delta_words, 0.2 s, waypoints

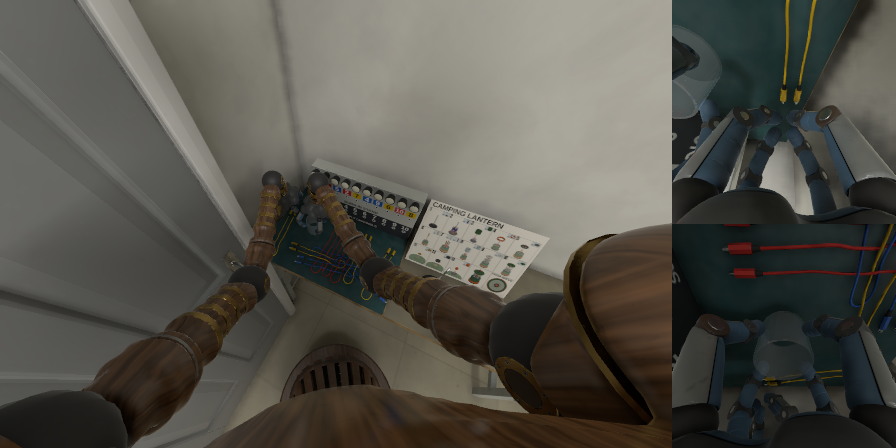R -104 888 641, -13 99 6, -94 -10 -33, 77, tips 0 -49 179, 48 0 179, 0 47 179, -48 0 179. L -215 871 738, 10 93 37, -85 27 -46, 19, tips 0 19 179, 19 0 179, 0 -19 179, -19 0 178. Base. Head -10 54. Camera 945, 0 82 58, 100 0 0

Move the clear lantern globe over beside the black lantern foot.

R right 1 up 9 near 2 close 16t500504499i495500499m500496500r505500498 L right 0 open 1i501500500m500499500r500500500 E500500
